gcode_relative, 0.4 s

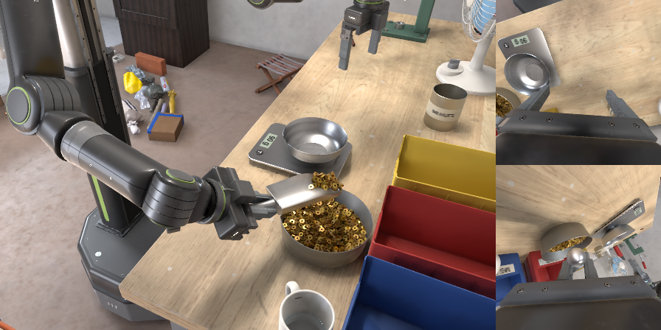R 597 -304 113, 39 73 -56, -70 63 33, 18. L 626 161 207, 0 0 -100, 34 94 0, 110. Camera 796 -787 644, -34 69 -64, 90 44 0

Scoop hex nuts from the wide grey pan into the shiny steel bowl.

T1 G91 G1 X-1.9 Y-0.7 Z-1.8 A4.4 B2.4 C0.6 S0.1
